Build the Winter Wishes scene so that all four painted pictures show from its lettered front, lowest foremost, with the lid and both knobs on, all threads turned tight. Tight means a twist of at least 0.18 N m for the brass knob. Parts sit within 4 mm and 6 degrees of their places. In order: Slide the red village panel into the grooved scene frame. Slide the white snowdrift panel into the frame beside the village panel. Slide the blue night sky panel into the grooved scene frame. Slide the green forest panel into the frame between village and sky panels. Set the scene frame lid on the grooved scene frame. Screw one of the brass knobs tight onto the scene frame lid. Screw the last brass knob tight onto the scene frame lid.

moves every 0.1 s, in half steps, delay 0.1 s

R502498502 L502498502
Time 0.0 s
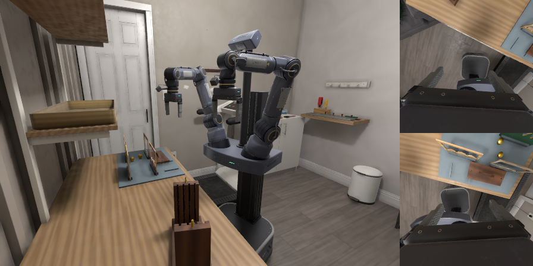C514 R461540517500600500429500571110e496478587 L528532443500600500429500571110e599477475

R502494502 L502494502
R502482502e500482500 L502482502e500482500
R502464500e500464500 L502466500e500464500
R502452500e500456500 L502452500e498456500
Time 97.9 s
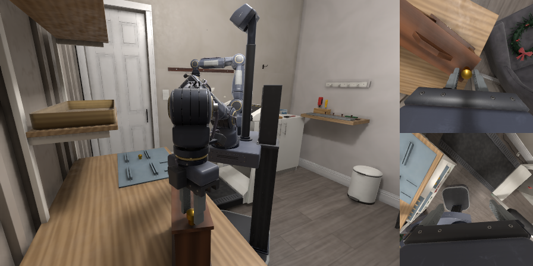C514 R489518610500600500535500594110e568456607 L498565335500600500576500436034e496502413

hold
L502498502500500500466
hold
hold
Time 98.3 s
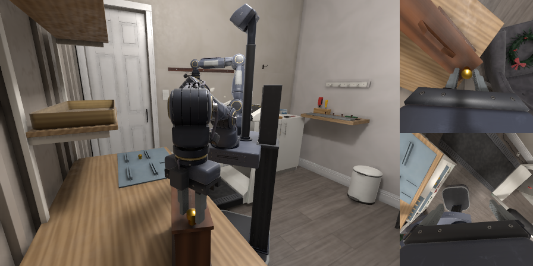C514 R489518610500600500535500594110e568456607 L498565335500600500579500439034e495503413

hold
hold
hold
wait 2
L502498502500546502500
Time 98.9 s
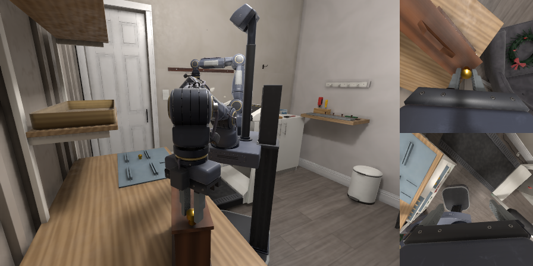C514 R489518610500600500535500594110e568456607 L498565335500600500579500439025e495503413

L502498502500594502500
L502498502500612500500
L502498502500612500500
L502498502500614502500
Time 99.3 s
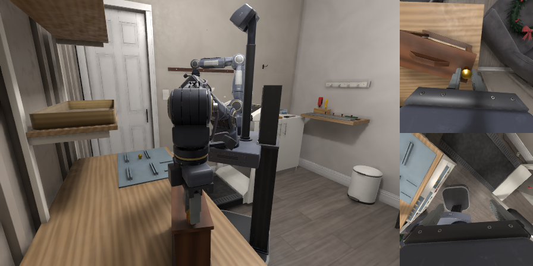C514 R489518610500600500535500594110e568456607 L498565335500600500517500401025e496501413

L502498502500612502500
L502498502500614500500
L502498502500614500500
L502498502500614502500e504498498
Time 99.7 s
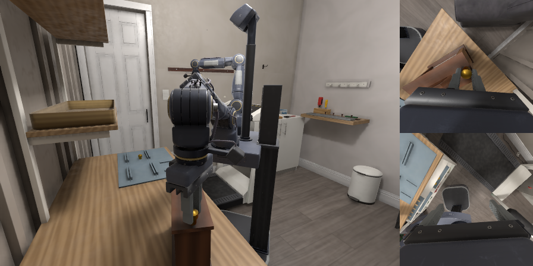C514 R489518610500600500535500594110e568456607 L498565335500600500438500422025e499500413

L502498502500612502500
L502498500500614500500
L502498500498614500500
L502498500498614502500
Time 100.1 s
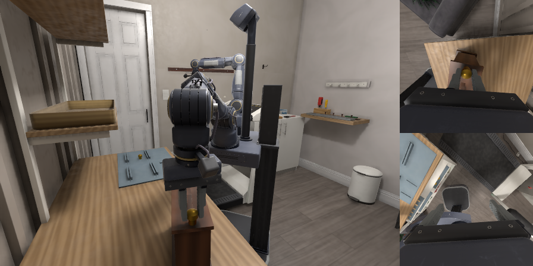C514 R489518610500600500535500594110e568456607 L498565335500600500400500493025e500499413

L502498500500612502500
L500498500500612502500
L500498502500614502500
L500498502498614502500
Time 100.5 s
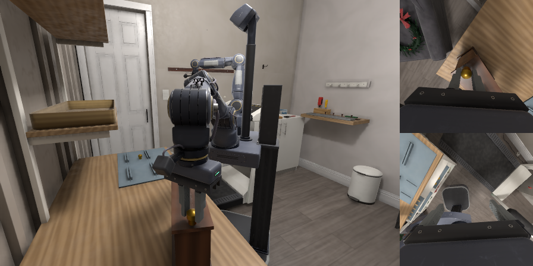C514 R489518610500600500535500594110e567456607 L498565335500600500428500569025e502498413

L500498502500612502500
L500498502500614502500
L502498502500614502500
L502498502500614500500e504498500
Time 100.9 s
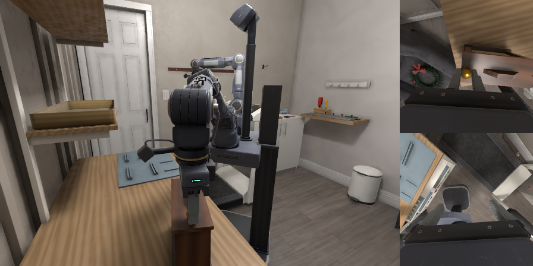C514 R489518610500600500535500594110e567456607 L498565335500600500502500600025e505496412

L502498502498614500500
L500498502500612502500
L500498502500614502500
L502498502498612502500
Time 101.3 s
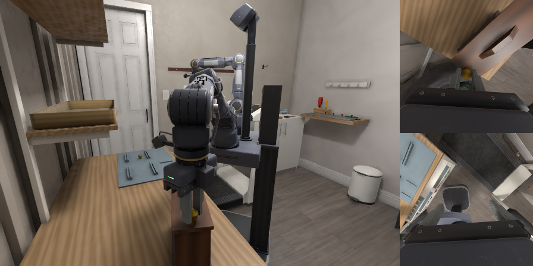C514 R489518610500600500535500594110e568456607 L498565335500600500576500565025e506496412

L500498502498604502510
L500498502500566502509
L502498502500526502500
hold
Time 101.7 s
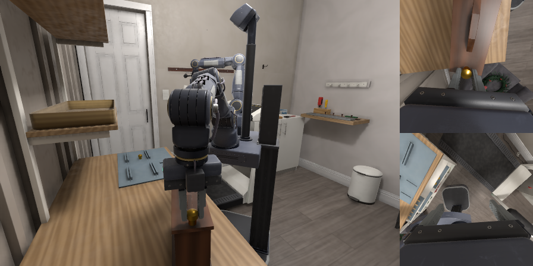C514 R489518610500600500535500594110e568456607 L498565335500600500598500520025e508495412

hold
hold
L502498500500492500500
L500498500500452500500
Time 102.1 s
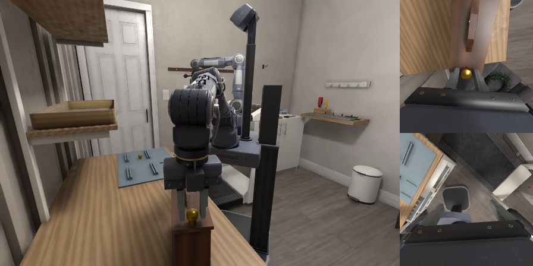C514 R489518610500600500535500594110e568456607 L498565335499600500598500522034e508495412

L500498502500410500500
L502498502500392500500
L504498502500388500500
L502500502500388500500
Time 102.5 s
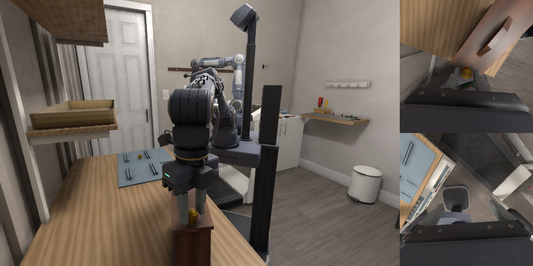C514 R489518610500600500535500594110e568456607 L498565335499600500558500582034e506495412

L500498502502388500500
L502498502502384500500
L502498502500386500500e482508501
L502498502500388500500
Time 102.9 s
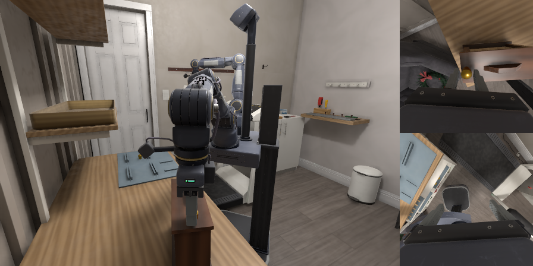C514 R489518610500600500535500594110e568456607 L498565335500600500479500598034e503496413

L500498502500388500500
L502498500502388500500
L502498502502386500500
L504498502500386500500
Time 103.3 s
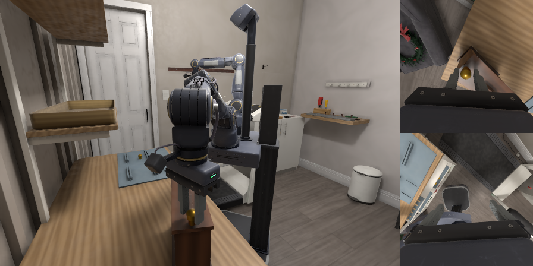C514 R489518610500600500535500594110e568456607 L498565335500600500413500550034e501498413

L502498502500388500500
L502498502500386500500
L502500502500386500500
L502500502500388500500
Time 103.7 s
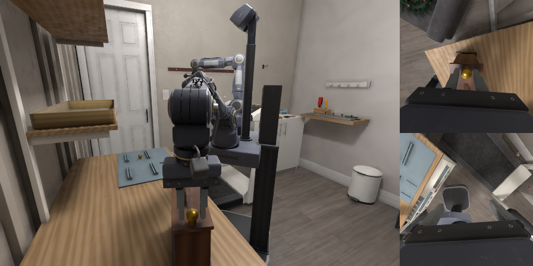C514 R489518610500600500535500594110e568456607 L498565335500600500404500471034e499499413

L502498500500384500500
L502498500500388500500
L502498502500386500500
L500498502500386502500e488510499
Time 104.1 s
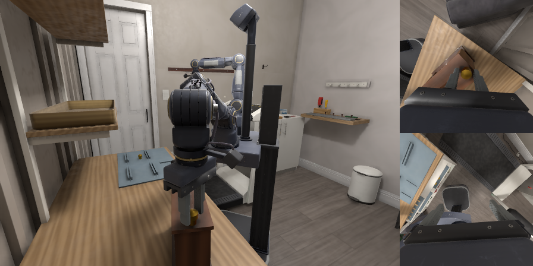C514 R489518610500600500535500594110e568456607 L498565335500600500458500409034e498500413

L502498502500386502500
L502498502500388500500
L502498502500388500500
L502498500500386500500
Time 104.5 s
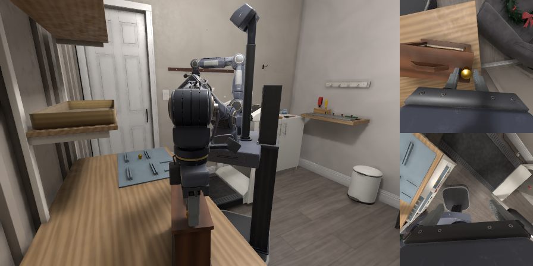C514 R489518610500600500535500594110e568456607 L498565335500600500540500408034e496502413

L502498500500396500500
L502498502500434500500
L502498502500474500500
hold
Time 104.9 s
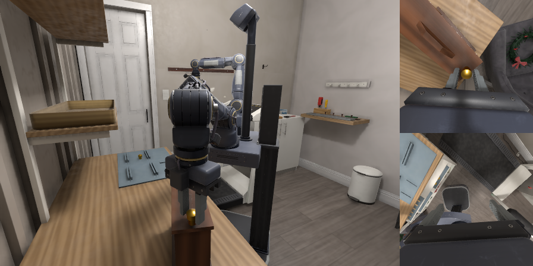C514 R489518610500600500535500594110e568456607 L498565335500600500579500439034e495502413

L502498500500500500466
hold
L502498502
hold
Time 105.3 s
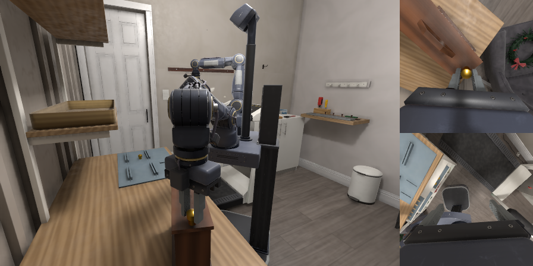C514 R489518610500600500535500594110e568456607 L498565335500600500579500439025e495503413

hold
hold
L502498502500548500500
L502498502500594500500
L502498502500612502500e504498500
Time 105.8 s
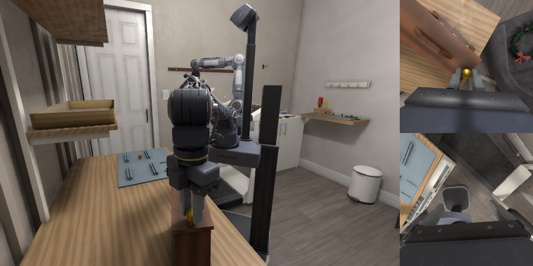C514 R489518610500600500535500594110e568456607 L498565335500600500555500416025e496502413

L502498502500612502500
L502498502500616500500
L502498502500612500500
L502498502500612500500
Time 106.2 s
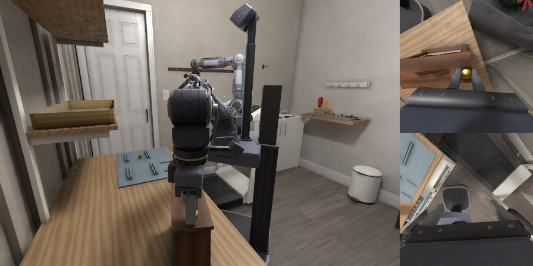C514 R489518610500600500535500594110e568456607 L498565335500600500476500403025e497501413

L502498500500614500500
L502498500500612502500
L502498500500616502500
L502498500498616502500
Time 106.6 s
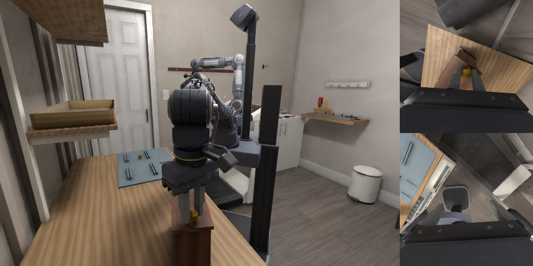C514 R489518610500600500535500594110e567456607 L498565335500600501412500453025e499500413

L502498500498614502500
L502498500498614502500
L502498500498612502500e504496500
L500498500498612502500
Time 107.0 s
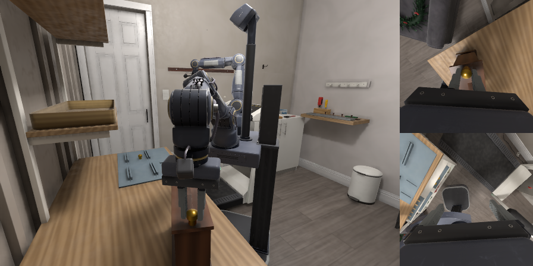C514 R489518610500600500535500594110e567456607 L498565335500600500406500533025e501498413

L500498500500614500500
L500498500500614500500
L500498500498612502500
L500498500498614502500
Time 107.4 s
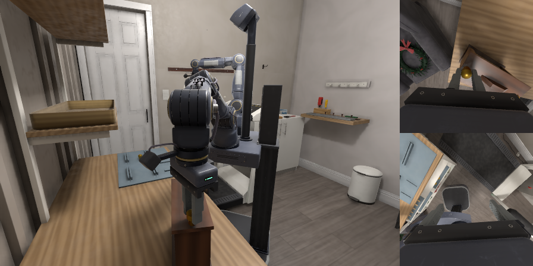C514 R489518610500600500535500594110e567456607 L498565335500600500461500592025e503497413

L500498500500614502500
L500498500500614502500
L500498502500614502500
L500498502498614502500
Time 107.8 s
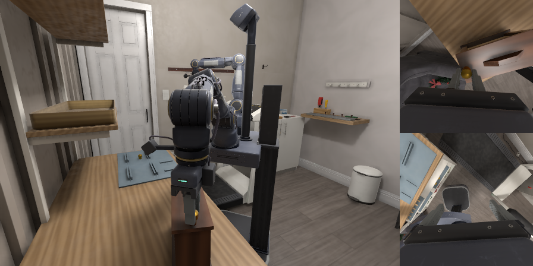C514 R489518610500600500535500594110e567456607 L498565335500600500543500590025e505496412

L500498502498612502500
L500498502500614502500
L500498502500608502510
L500498502500568502509
